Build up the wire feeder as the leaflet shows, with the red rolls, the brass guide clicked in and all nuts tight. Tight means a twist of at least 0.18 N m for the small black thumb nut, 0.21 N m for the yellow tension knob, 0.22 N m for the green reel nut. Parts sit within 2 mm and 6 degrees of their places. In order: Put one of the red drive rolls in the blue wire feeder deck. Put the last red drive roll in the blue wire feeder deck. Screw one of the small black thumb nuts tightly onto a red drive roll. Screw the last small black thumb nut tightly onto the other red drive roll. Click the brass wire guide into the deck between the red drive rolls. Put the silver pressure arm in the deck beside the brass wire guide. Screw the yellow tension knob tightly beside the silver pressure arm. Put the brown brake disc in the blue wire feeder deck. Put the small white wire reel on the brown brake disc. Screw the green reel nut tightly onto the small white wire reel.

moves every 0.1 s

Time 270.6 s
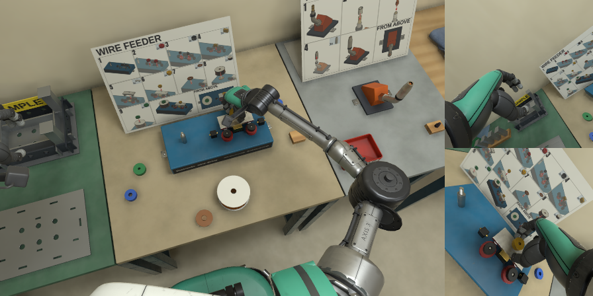C566 R503723377500600500443500583035t516523624i524571625m506575626r490540566l479539559e574666296 L397638315493593536519537409043t515482624i524424626m506424626r490460566l478461560e357648221

R500501506t499499500m500495499
R498500501m500499500
hold
Rm500501500
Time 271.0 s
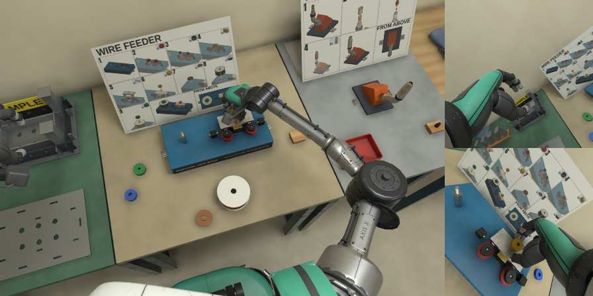C566 R503723378500600500444500583034t515522624i524571625m506571625r490540566l479539559e573666297 L397638315493593536519537409043t515482624i524424626m506424626r490460566l478461560e357648222

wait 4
R500500500
hold
hold
hold
R497499489
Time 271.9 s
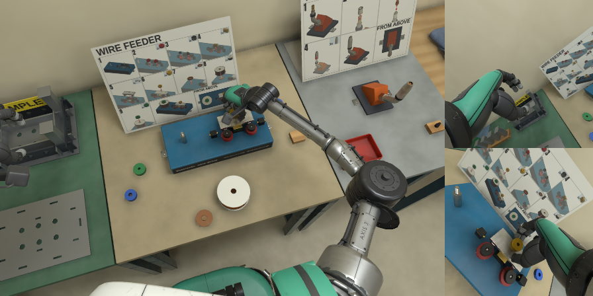C566 R503723379500600500444500583034t515522624i524571625m506571625r490540566l479539559e573666297 L397638315493593536519537409043t515482624i524424626m506424626r490460566l478461560e357648222

R499498481
R516498491
R531500507m500493498
R526501521m500488497
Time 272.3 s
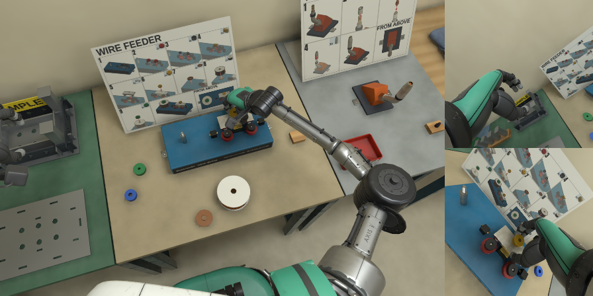C566 R507722376500600500443500582043t515522624i526582626m506578626r490540566l479539559e577666294 L396638315493593536519537409043t515482624i524424626m506424626r490460566l478461560e357648221

R508501525i497488499m500489498e484499512
R477500517i498489498m500498500
R458499505i500498500m500501501
R458499488i500501500m500503501
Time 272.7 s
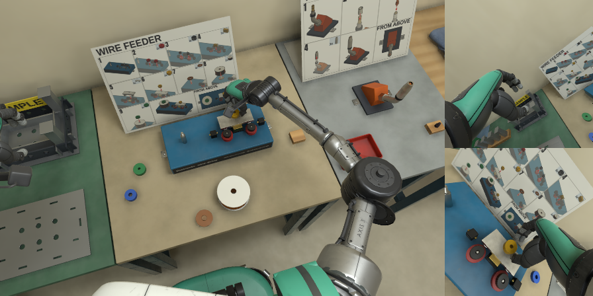C566 R503723383500600499444501583037t509517624i523569625m506569625r490540566l479539559e569666299 L398638315492593536518537409043t515482624i524424626m506424626r490460566l478461560e357648222

R470498476
R495498474t513514501
R526500481
R542501496t501502500
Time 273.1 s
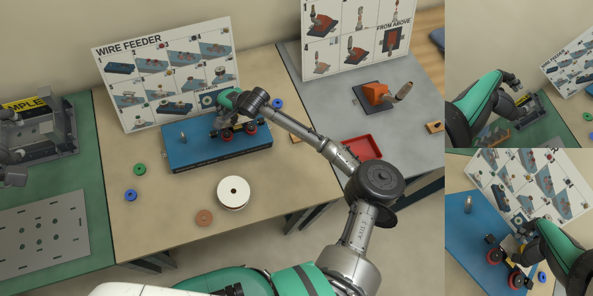C566 R500723374501600500444500583033t516523625i523571625m507572626r490540566l479539559e574666296 L396638315493593536519537409043t515482624i524424626m506424626r490460566l478461560e357648222

R543500512
R529502524t499499500m498490498e499496502
R508503526i497489499m499489497
R477500516i499490499m500498499
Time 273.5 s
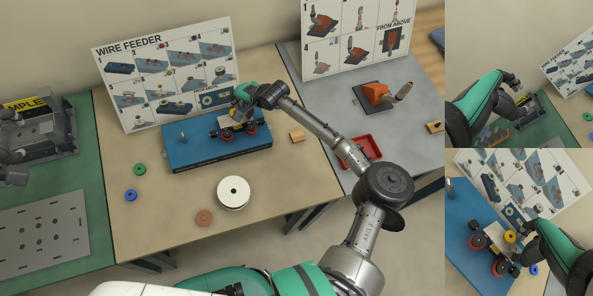C566 R510723382500600500444500583034t516523625i524572625m506571625r490540566l479539559e575665296 L397638315493593536519537409043t515482624i524424626m506424626r490460566l478461560e357649222

R458499504i500498500
R459498488i500501500m500502501
R471498476
R495499475t514514500
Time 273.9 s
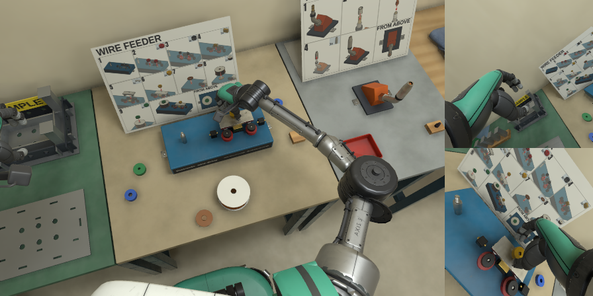C566 R496723378500600500444500583041t510515625i523571625m506571625r490540566l479539559e569666299 L398638315493593536518537409043t515482624i524424626m506424626r490460566l478461560e357649222

R522500484t507510499
R526500500t501502500
R517500513t499499500
R507501513m499496499
